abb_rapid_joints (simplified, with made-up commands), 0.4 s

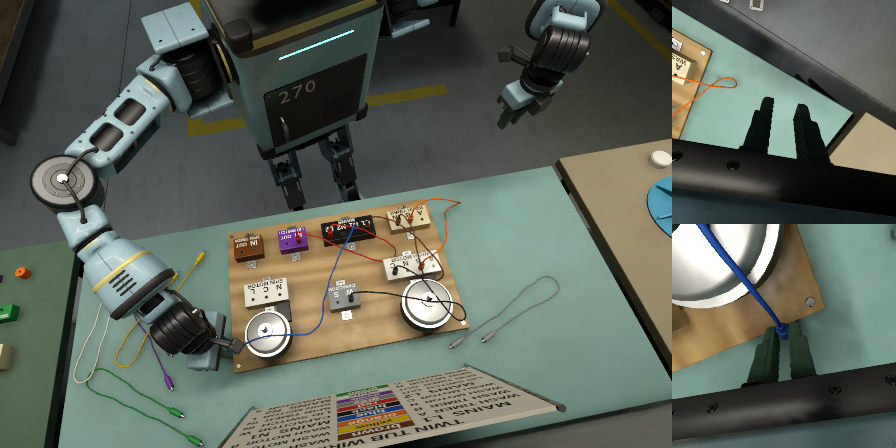R joints 105 61 -122 81 -77 56 -46, 486 -447 21, 7 12 -99, 88 -48 0, 12. L joints 134 63 -119 112 110 -92 44, 380 340 234, -15 0 -99, 1 100 -1, 23. Torso joints 502. Base. Camera 770 -270 916, -44 18 -88, 46 88 -5
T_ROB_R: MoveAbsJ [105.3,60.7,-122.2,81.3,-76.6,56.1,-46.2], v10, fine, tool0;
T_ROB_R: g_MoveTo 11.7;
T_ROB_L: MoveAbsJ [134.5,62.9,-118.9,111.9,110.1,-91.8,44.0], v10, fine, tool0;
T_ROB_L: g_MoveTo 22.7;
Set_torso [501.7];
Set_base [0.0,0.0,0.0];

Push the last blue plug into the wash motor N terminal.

T_ROB_R: MoveAbsJ [113.8,63.3,-121.1,86.6,-77.9,63.7,-40.8], v200, fine, tool0;
T_ROB_R: g_MoveTo 0.0;
T_ROB_L: MoveAbsJ [134.6,63.0,-118.9,111.9,110.1,-91.8,44.0], v10, fine, tool0;
Set_base [0.0,-0.1,0.0];
